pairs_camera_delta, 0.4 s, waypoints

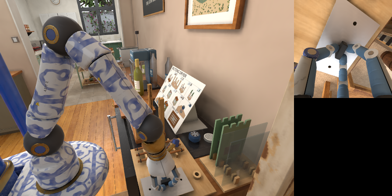R 67 297 526, 24 86 46, 26 40 -88, 17, tips 0 -18 147, 13 8 147, -13 8 147. Base. Camera 539, -6 -90 -44

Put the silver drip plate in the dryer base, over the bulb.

position x=+0 y=+0 z=+0 grip=-7 thumb thumb_x=+0 thumb_y=+1 thumb_z=+0 index index_x=-4 index_y=-3 index_z=-1 middle middle_x=+6 middle_y=-4 middle_z=-1 | base forward=+0 left=+0 turn_left=+0.0
